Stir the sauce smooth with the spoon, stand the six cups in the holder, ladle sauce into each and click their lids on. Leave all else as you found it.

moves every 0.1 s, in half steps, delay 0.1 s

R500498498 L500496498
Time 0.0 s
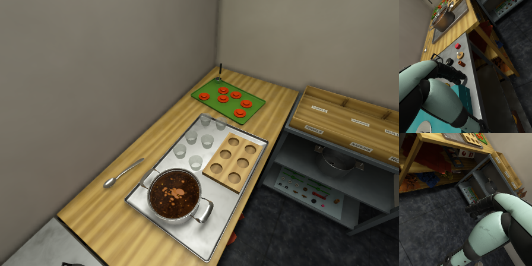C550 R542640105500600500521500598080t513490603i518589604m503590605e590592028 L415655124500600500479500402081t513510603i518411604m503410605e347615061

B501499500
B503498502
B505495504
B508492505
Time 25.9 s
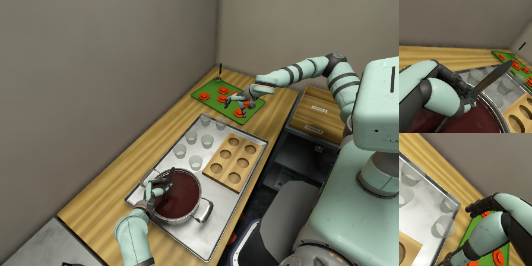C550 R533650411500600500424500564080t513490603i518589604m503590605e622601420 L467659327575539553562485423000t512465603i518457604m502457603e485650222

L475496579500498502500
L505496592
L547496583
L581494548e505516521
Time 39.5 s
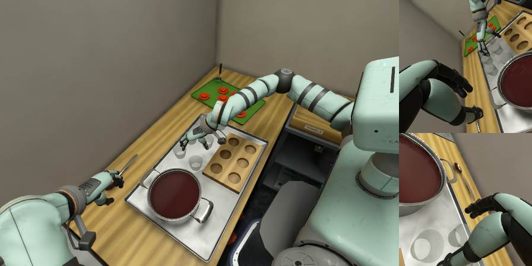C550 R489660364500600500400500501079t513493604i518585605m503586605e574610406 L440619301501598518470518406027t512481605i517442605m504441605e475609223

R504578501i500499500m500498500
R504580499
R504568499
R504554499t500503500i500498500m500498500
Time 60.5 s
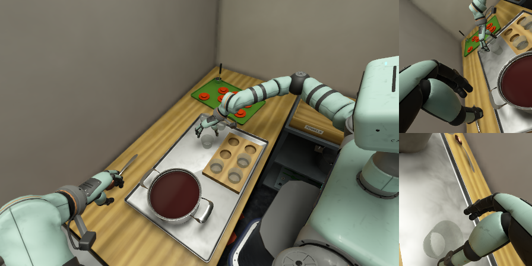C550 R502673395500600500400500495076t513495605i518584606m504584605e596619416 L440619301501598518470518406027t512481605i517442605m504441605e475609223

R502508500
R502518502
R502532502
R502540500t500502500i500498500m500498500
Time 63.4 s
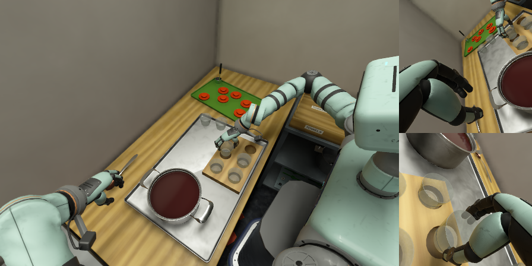C550 R523675377500600500401500488054t513507605i518573606m503573606e609620419 L440619302501598518470518406027t512481605i517442605m504441605e475609223

R504528499
R502522500
R502514500t500506500i500497500m500497500
R502506498t500502500i500499500m500499500
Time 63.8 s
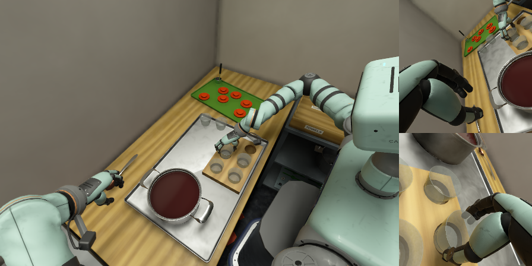C550 R524681377500600500401500488054t513507605i518573606m503573606e609623419 L440619302501598518470518406027t512481605i517442605m504441605e474609223

R502502498t500499500i500501500m500501500
Rt500499500i500501500m500501500
Rt500498500i500502500m500502500
Rt500497500i500503500m500503500
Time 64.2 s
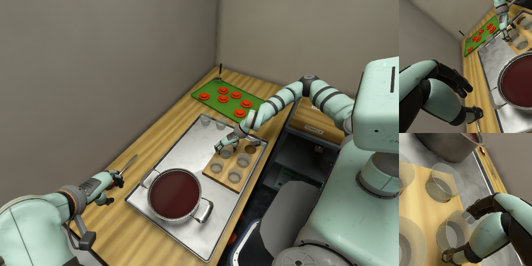C550 R524682377500600500401500488057t513505605i518574606m503575606e609623419 L440619302501598518470518406027t512481605i517442605m504441605e474609223

Rt500494500i500506500m500506500
Rt500492500i500507500m500507500
hold
hold
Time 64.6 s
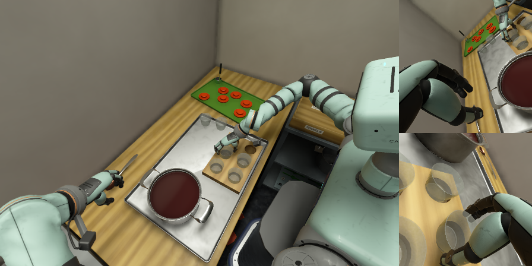C550 R524682377500600500401500488070t513498605i518581606m503581606e609623419 L440619302501598518470518406027t512481605i517442605m504441605e474609223

hold
hold
R502484500t500499500i500501500m500501500
R502470502
R497454516500502500500
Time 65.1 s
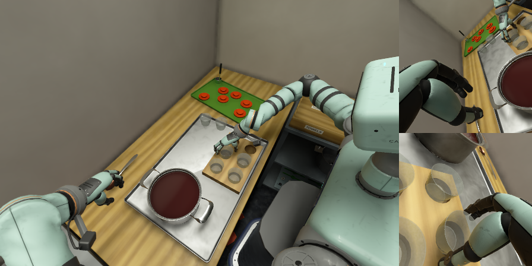C550 R524680377500600500401500488075t513496605i518583606m503583606e609621419 L440619302501598518470518406027t512481605i517442605m504441605e474609223

R488444533
R476458559500504500500
R468482582500504500500
R464494593500504500500
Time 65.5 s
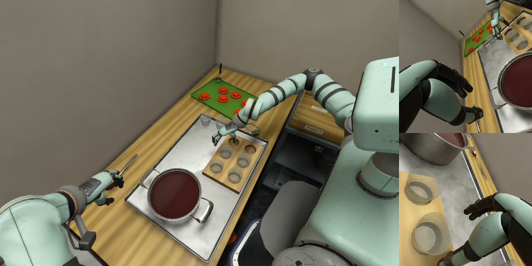C550 R519671387500600500400500490076t513495605i518584606m503583606e609615420 L440619301501598518470518406027t512481605i517442605m504441605e474609223

R464496593500504500500
R464498591502506500500
R464498593502506502500
R464498591502504502500
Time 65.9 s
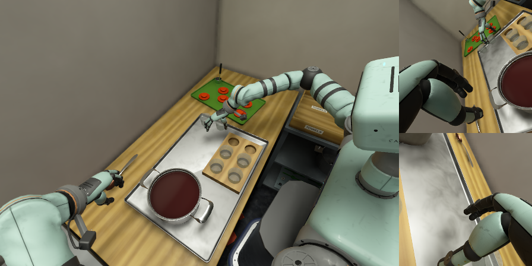C550 R511671408501600500400500494076t513495605i518584606m503583606e606616419 L440619302501598518470518406027t512481605i517442605m504441605e474609223

R466498592502504500500
R467500586500506500500
R471504574
R482508550502502500500
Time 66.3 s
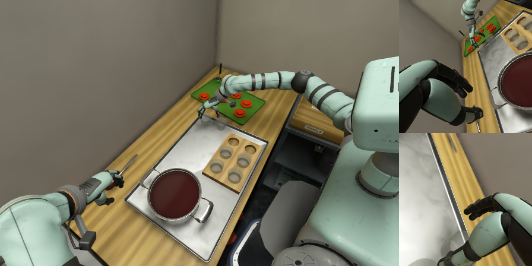C550 R503671428500600499400500497076t513495605i518584606m503583606e597619417 L440619302501598518470518406027t512481605i517442605m504441605e475609223

R492510525
R500508510502502500500
hold
R502498498
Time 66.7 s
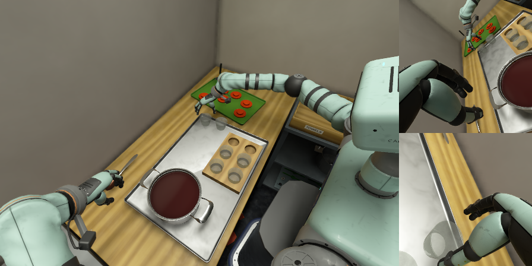C550 R501673433500600499400500498076t513495605i518584606m503583606e594621416 L440619302501598518470518406027t512481605i517442605m504441605e475609223

hold
hold
hold
R502506500
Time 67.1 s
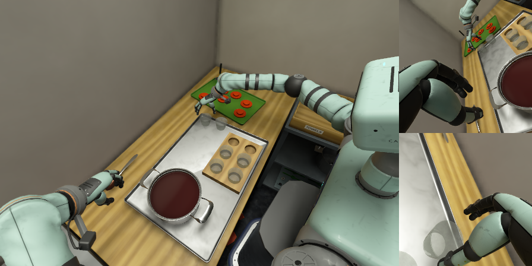C550 R501673433500600500400500498076t513495605i518584606m503583606e594621416 L440619302501598518470518406027t512481605i517442605m504441605e475609223

R504520501
R504532501
R502538500t500502500i500498500m500498500
R502536500t500508500i500492500m500493500
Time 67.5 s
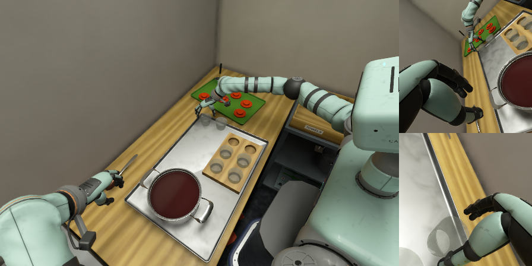C550 R501680433500600499400500498075t513496605i518583606m503583606e593625415 L440619302501598518470518406027t512481605i517442605m504441605e475609223

R502524500t500511500i500489500m500489500
R502510498t500501500i500501500m500501500
Rt500504500i500498500m500499499
Ri500498499m500496499
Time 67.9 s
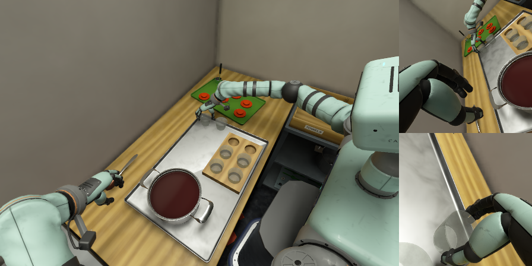C550 R501684433500600500400500498063t513502605i518578606m503578606e593627414 L440619302501598518470518406027t512481605i517442605m504441605e475609223

Rt500503499i500498499m500495499
R502498498t500502499i500497499m500495500
R502496498t500501500i500499500m500500501
R502484498t500505500i500496500m500499500
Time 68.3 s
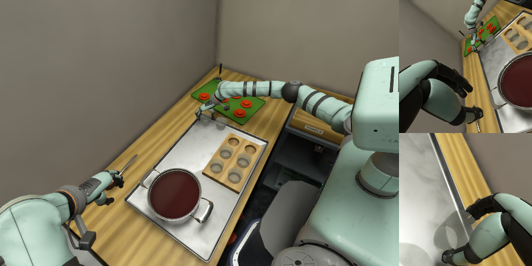C550 R501684433500600500400500498056t513505604i518574605m503574605e593627414 L440619302501598518470518406027t512481605i517442605m504441605e475609223

R504468499t500507501i500496501
R512446492500496500500t500509500i500494500m500495499e511468510
R524432480500492500500i500494500m500495500
R547448459500490500500
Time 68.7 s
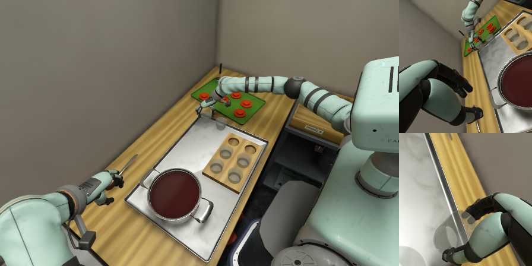C550 R503674431500600500400500495054t513506605i518573605m503573605e597621416 L440619302501598518470518406027t512481605i517442605m504441605e475609223

R569470439500488500500
R579488430500484500500
R581496428498484500500
R579498428498484500500
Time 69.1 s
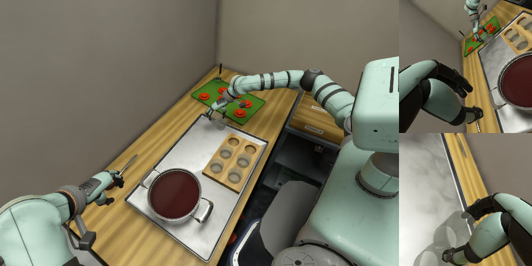C550 R518671417500600501401500485054t513506605i518572605m503573605e614616420 L440619302501598518470518406027t512481605i517442605m504441605e475609223

R579498428498484500500
R581498428498484498500
R581500426498484498500e558480495
R579500426498484500500e556478493
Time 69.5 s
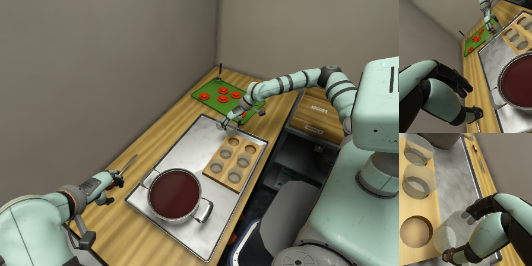C550 R535671401500600501404500473054t513506605i518572605m503573605e629612420 L440619302501598518470518406027t512481605i517442605m504441605e475609223

R579500428498484500500e550478492
R574502433498486498500e544484491
R563506442498488498500
R543510459498490500500
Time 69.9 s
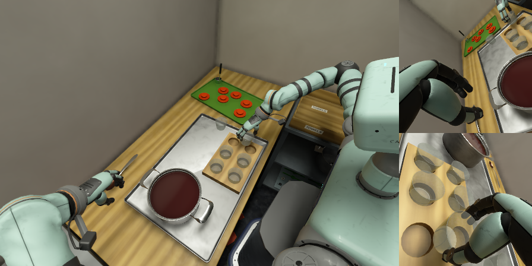C550 R551671387500600501407500464054t513506605i518572605m503573605e639608418 L440619302501598518470518406027t512481605i517442605m504441605e475609223

R524516476
R510510491
R504502499
hold
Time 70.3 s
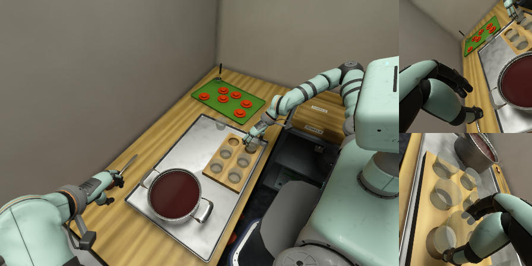C550 R554674384500600500408500462054t513506605i518572605m503573605e641609417 L440619302501598518470518406027t512481605i517442605m504441605e474609223

hold
R502504498
R502512500
R500522500
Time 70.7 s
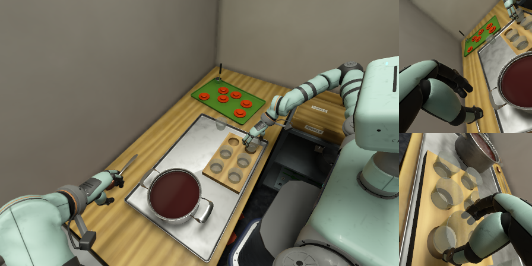C550 R554676384500600500408500462054t513506605i518572605m503573605e641609417 L440619302501598518470518406027t512481605i517442605m504441605e475609223

R500528498
R502524498
R502514498t501506500i499496500m500497500
R502506498t500502500i500499500m500499500
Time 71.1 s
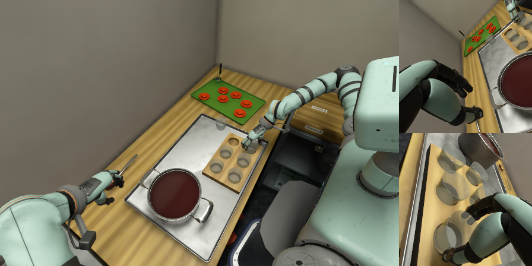C550 R554681384500600500408500462054t513506605i518572605m503573605e640613418 L440619302501598518470518406027t512481605i517442605m504441605e474609223

Rt500499500i500501500m500501500
Rt500499500i500501500
Rt500498500i500502500m500502500
Rt500498500i500503500m500503500
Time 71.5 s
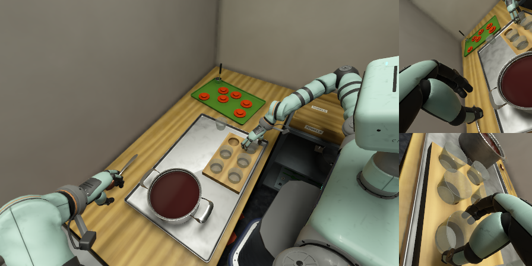C550 R554681384500600500408500462057t513504605i518574605m503574605e640613418 L440619302501598518470518406027t512481605i517442605m504441605e475609223

Rt500494500i500506500m500506500
Rt500492500i500508500m500508500
Rt500494500
hold
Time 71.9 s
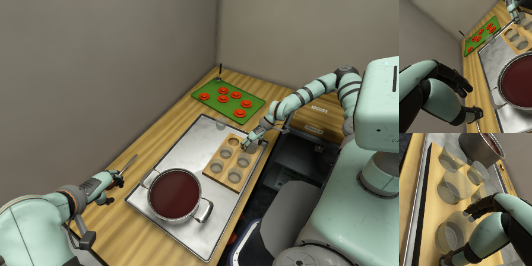C550 R554681384500600500408500462074t513496605i518583605m503583605e640613418 L440619302501598518470518406027t512481605i517442605m504441605e474609223

Rt500499500
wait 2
R502486500t500499500i500501500m500501500
R500470502
R489454514500502500500
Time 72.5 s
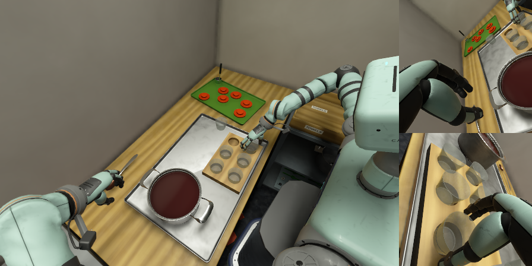C550 R553677385500600500408500462076t513495605i518584605m503583606e640611417 L440619302501598518470518406027t512481605i517442605m504441605e474609223

R476444533500504500500
R457460554500504500500
R441484571500506500500
R436496581500508500500
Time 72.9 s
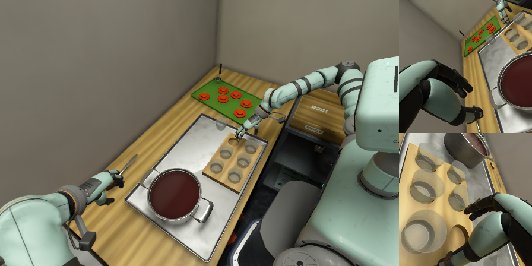C550 R544671396500600500406500465076t513495605i518584605m503583605e635609419 L440619302501598518470518406027t512481605i517442605m504441605e475609223

R436498582502508500500
R437498583502508500500
R438498579502508502500
R441500575502506502500
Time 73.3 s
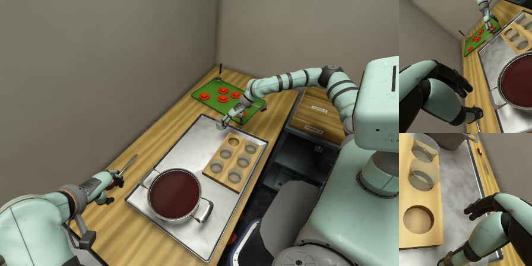C550 R530671414500600499405500470076t513495605i518584605m503583605e623614420 L440619302501598518470518406027t512481605i517442605m504441605e475609223

R448504566502506500500
R466508545502506500500
R482510525
R494508511
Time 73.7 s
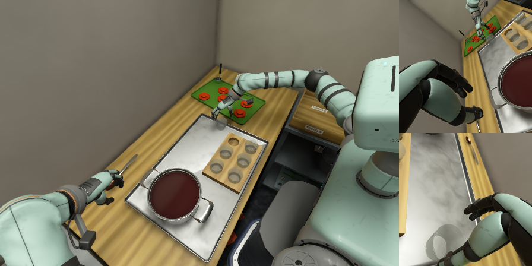C550 R521673425501600499404500473076t513495605i518584605m503583605e614618420 L440619302501598518470518406027t512481605i517442605m504441605e475609223

hold
hold
hold
R504508501
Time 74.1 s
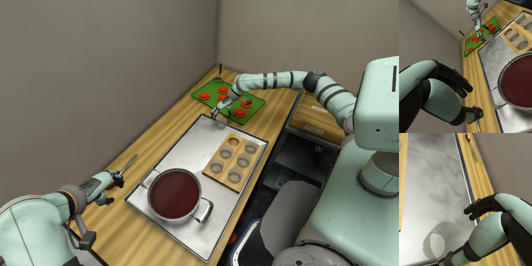C550 R521673425500600500404500474076t513495605i518584605m503583605e614619420 L440619302501598518470518406027t512481605i517442605m504441605e475609223

R504520503e494506499
R504530503
R504538503t500503500i500497500m500498500
R502534500t500508500i500491500m500492500
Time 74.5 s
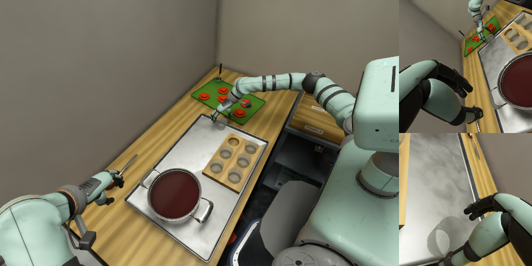C550 R521680426500600500404500474075t513496605i518583605m503583605e613622419 L440619302501598518470518406027t512481605i517442605m504441605e475609223

R502524498t500511500i500488500m500489500
R502512500t500503500i500498500m500499499
Ri500499500m500499500
Rt500503500i500497500m500496500
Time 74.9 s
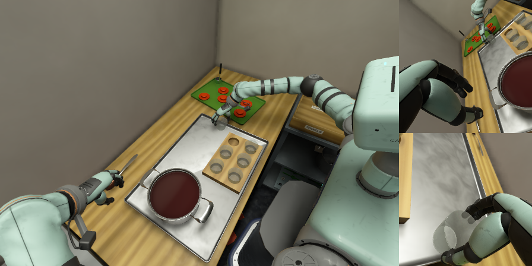C550 R521684426500600500404500474061t513502605i518576605m503577605e613624419 L440619302501598518470518406027t512481605i517442605m504441605e475609223

R502496498t500504500i500496500m500497500
Rt500501500i500498500
R502494498m501500500
R502486498t500504500i500496500m500498500
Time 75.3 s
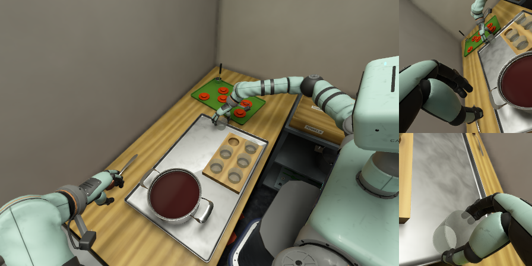C550 R522684426500600500404500474057t513504605i518573605m503574605e613624419 L440619302501598518470518406027t512481605i517442605m504441605e475609223

R502472498t500508500i499494500m500497500
R505452493500502500500
R511436482500504500500t500508500i500494500m500497500
R522448453500506500500m500497500
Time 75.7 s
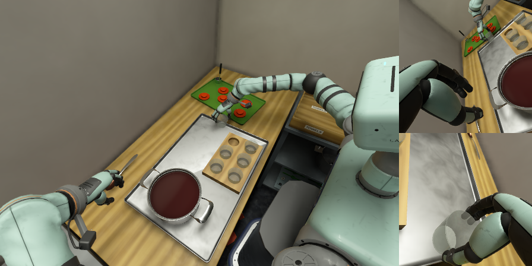C550 R522675424500600500403500475054t513505605i518572605m503572605e616618420 L440619302501598518470518406027t512481605i517442605m504441605e475609223

R535466427500510500500i500494500
R540484416500512500500
R541494414500512500500
R540502419500510500500
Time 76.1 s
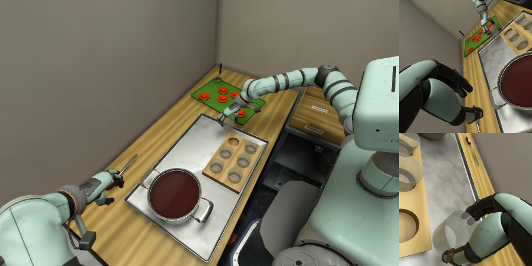C550 R530671407500600501401500484054t512505605i518572605m503572605e624612420 L440619302501598518470518406027t512481605i517442605m504441605e475609223

R534506431498508500500
R522512453498506500500
R512514476
R506508489
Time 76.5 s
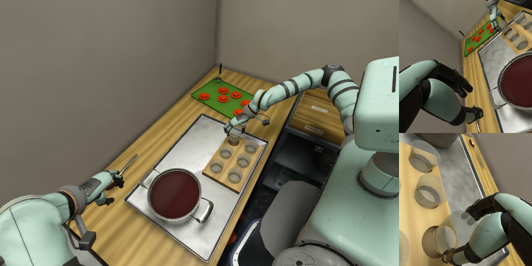C550 R535673396500600501401500488054t512505605i518572605m503572605e627612420 L440619302501598518470518406027t512481605i517442605m504441605e474609223

hold
hold
hold
R502504502
R502512502
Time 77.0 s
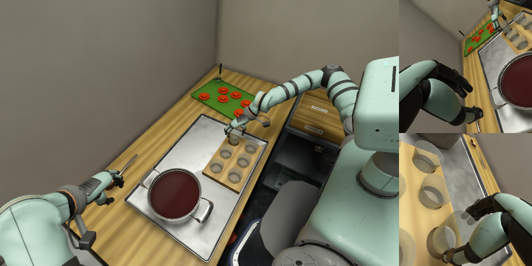C550 R535674396500600501401500488054t512505605i518572605m503572605e627613420 L440619302501598518470518406027t512481605i517442605m504441605e475609223

R500522502
R500528502
R502524500
R502516498t501506500i500495500
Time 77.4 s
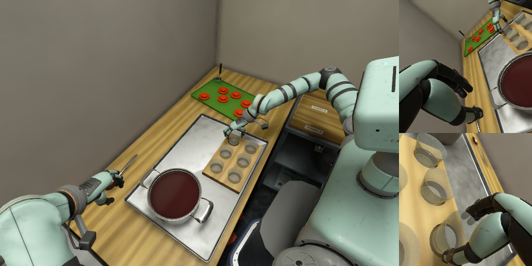C550 R535680396500600500401500488054t512505605i518572605m503572605e626617420 L440619302501598518470518406027t512481605i517442605m504441605e474609223

R502506498t500502500i500498500m500499500
R502500498t500499500i500501500m500501500
Rt500499500i500502500m500502500
Rt500498500i500502500m500503500
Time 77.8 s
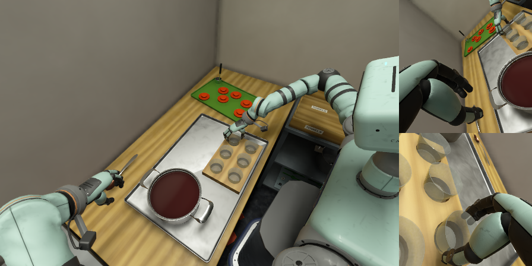C550 R535681396500600500401500488056t513504605i518573605m503573605e626617420 L440619302501598518470518406027t512481605i517442605m504441605e475609223

Rt500498500i500503500m500503500
Rt500494500i500506500m500507500
Rt500493500i500508500m500508500
hold
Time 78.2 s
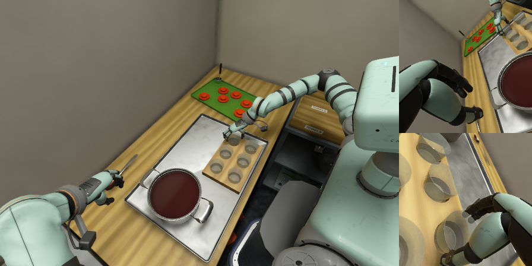C550 R535681396500600501401500488068t512499605i518579606m503580606e626617420 L440619302501598518470518406027t512481605i517442605m504441605e475609223

hold
hold
hold
R502486500
R502472500
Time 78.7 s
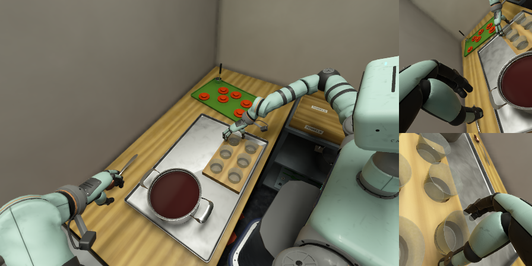C550 R535681396500600501401500488074t512496605i518582605m503583605e626617420 L440619302501598518470518406027t512481605i517442605m504441605e474609223

R502450498
R502428498e504458501
R502412498e502448498
R502404500e503448496
